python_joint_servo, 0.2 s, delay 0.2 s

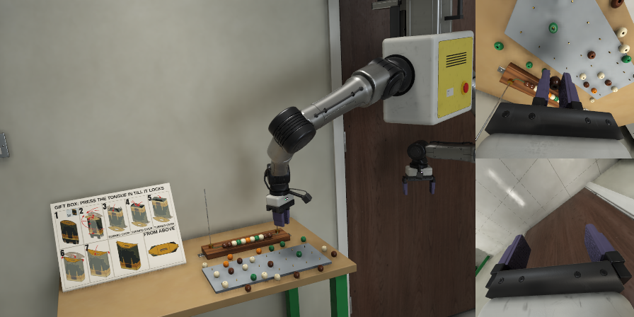R joints -41 4 -5 130 0 -89 58, 140 -221 850, 0 0 -100, 78 62 0, 94. L joints 30 76 -75 111 58 -56 49, 316 432 896, 0 0 -100, -10 99 0, 19. Torso joints 503. Base. Camera -705 1537 1503, 72 -65 -24, -69 -72 -9
right.servo_j([-0.720, 0.068, -0.087, 2.277, -0.002, -1.551, 1.010])
right.gripper.move(0.094)
left.servo_j([0.527, 1.330, -1.302, 1.945, 1.014, -0.985, 0.856])
left.gripper.move(0.019)
torso.move(0.503)
base.move(0.000, 0.000, 0.000)

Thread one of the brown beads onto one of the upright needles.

left.servo_j([0.713, 1.314, -1.249, 2.068, 1.131, -1.229, 0.899])
left.gripper.move(0.016)
